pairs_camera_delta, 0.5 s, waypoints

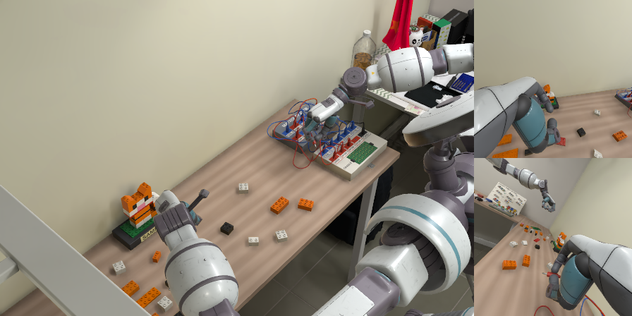R 258 -59 2132, -30 84 45, -79 4 -61, 0, tips 25 44 133, 27 69 136, 9 55 79. L -133 154 1720, 40 30 87, 74 45 -50, 6, tips 24 -40 133, 26 -77 135, 9 -55 93. Camera 1560, -1 -73 -68

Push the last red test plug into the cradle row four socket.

R: position x=+48 y=-30 z=+8 rotation rx=+11.1 ry=-17.7 rz=+0.8 grip=+1 thumb thumb_x=+2 thumb_y=+10 thumb_z=-4 index index_x=+2 index_y=-8 index_z=-4 middle middle_x=+0 middle_y=+0 middle_z=+0 | L: position x=+0 y=+0 z=+0 rotation rx=-0.1 ry=+0.0 rz=+0.0 grip=+1 thumb thumb_x=+0 thumb_y=+1 thumb_z=+0 index index_x=+0 index_y=+0 index_z=+1 middle middle_x=+0 middle_y=+0 middle_z=+0
